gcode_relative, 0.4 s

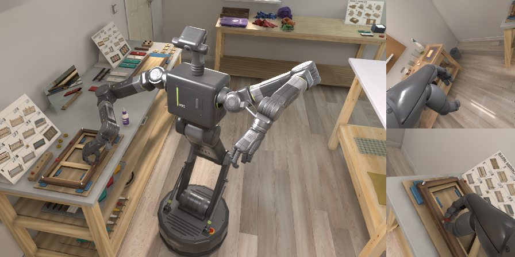R 457 -338 69, 1 -9 -100, 76 -64 7, 6, tips 16 35 124, 24 55 125, 6 56 126, -10 43 56, -22 42 51. L 332 395 362, 0 0 -100, -95 30 0, 46, tips 15 -16 124, 24 -77 125, 6 -77 125, -10 -40 66, -22 -39 60. Base. Camera 1093 636 1119, -68 -40 -62, -52 85 1

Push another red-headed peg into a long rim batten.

T1 G91 G1 X0.9 Y-0.4 Z-12.2 A0.0 B0.0 C0.5 S0.0
T1 M100 (thumb) -1.0 -3.8 1.9
T1 M100 (index) 0.3 1.6 1.0
T1 M100 (middle) 0.5 1.8 1.8
T2 G91 G1 X0.0 Y0.0 Z0.0 A0.0 B0.0 C0.0 S46.0
